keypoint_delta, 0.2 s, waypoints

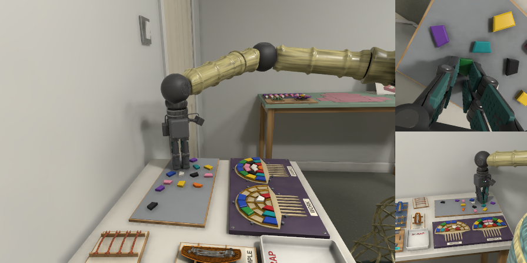R -66 309 698, 0 100 0, 17 0 -99, 17. Camera 338, -1 29 96, 100 4 0

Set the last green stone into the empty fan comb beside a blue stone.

R500498499501501496500501505
